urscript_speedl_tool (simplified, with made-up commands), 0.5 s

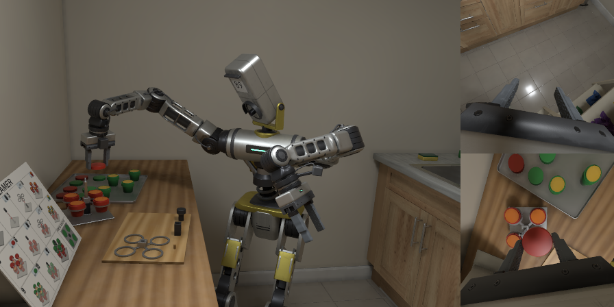R -472 410 1399, -12 98 13, 69 -1 72, 57. L 230 428 927, 49 81 -32, -55 0 -83, 72. Base. Camera 607, 1 24 97, 100 -4 0

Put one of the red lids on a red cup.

right: speedl(in_tool([-0.093, -0.168, 0.039, 0.01, -0.01, -0.05]), a=5)
right: rq_move(128)
left: speedl(in_tool([0.000, 0.000, 0.000, 0.00, 0.00, 0.00]), a=5)
left: rq_move(89)
set_base([0.000, 0.000, 0.000])
